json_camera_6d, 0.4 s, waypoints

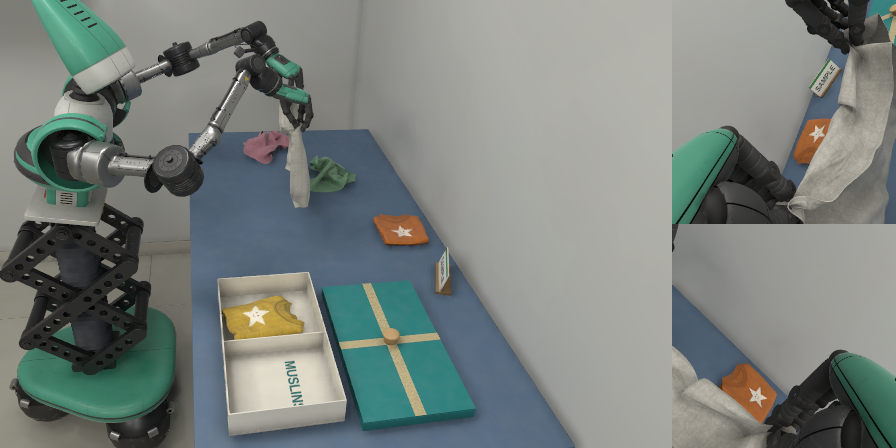R -101 -273 1642, 12 83 55, 92 -30 26, 0, tips 14 39 125, 22 50 126, 5 50 126, -13 47 122, -27 49 109. L -140 -375 1806, 11 83 54, -85 -20 48, 0, tips 14 -41 124, 22 -51 126, 2 -49 125, -13 -47 122, -27 -49 109. Base. Camera 990, 7 -85 -52
{"right": {"position": [-0.101, -0.273, 1.642], "rotation": [-0.382, -0.472, 0.795, 0.917, -0.304, 0.259], "gripper": 0.000, "thumb": [0.014, 0.039, 0.125], "index": [0.022, 0.050, 0.126], "middle": [0.005, 0.050, 0.126], "ring": [-0.013, 0.047, 0.122], "little": [-0.027, 0.049, 0.109]}, "left": {"position": [-0.140, -0.375, 1.806], "rotation": [-0.513, 0.514, -0.687, -0.851, -0.203, 0.484], "gripper": 0.000, "thumb": [0.014, -0.041, 0.124], "index": [0.022, -0.051, 0.126], "middle": [0.002, -0.049, 0.125], "ring": [-0.013, -0.047, 0.122], "little": [-0.027, -0.049, 0.109]}, "base": [0.000, 0.000, 0.000]}

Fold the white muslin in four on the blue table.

{"right": {"position": [-0.029, -0.269, 1.649], "rotation": [-0.373, -0.436, 0.819, 0.870, -0.471, 0.145], "gripper": 0.000, "thumb": [0.021, 0.080, 0.100], "index": [0.018, 0.025, 0.113], "middle": [0.005, 0.038, 0.119], "ring": [-0.013, 0.047, 0.122], "little": [-0.027, 0.050, 0.109]}, "left": {"position": [-0.068, -0.372, 1.817], "rotation": [-0.452, 0.632, -0.630, -0.838, -0.057, 0.543], "gripper": 0.000, "thumb": [0.021, -0.079, 0.101], "index": [0.018, -0.026, 0.113], "middle": [0.005, -0.040, 0.119], "ring": [-0.013, -0.048, 0.122], "little": [-0.027, -0.049, 0.109]}, "base": [0.000, 0.000, 0.000]}
